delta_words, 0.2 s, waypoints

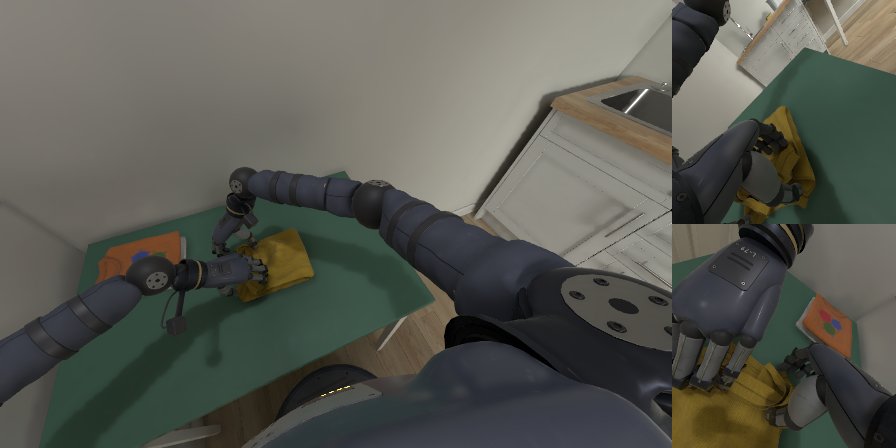R -272 581 351, 14 99 -4, -91 11 -41, 60, tips 15 9 124, 21 85 125, 4 84 125, -13 84 122, -27 87 109. L -225 582 247, 6 99 14, -91 11 -40, 60, tips 15 -9 124, 21 -84 125, 4 -84 125, -13 -84 122, -27 -86 109. Base. Head -23 52. Camera 631, 0 79 61, 100 0 0

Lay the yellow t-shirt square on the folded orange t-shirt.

R left 7 up 1 near 3 tipnear 2 tipleft 3 close 1t500499500i500500500m500500500r500500500l500500500 L left 7 up 1 near 3 tipnear 1 tipleft 3 open 1t500500500i500499500m500501501r500500500l500500500 B500500500
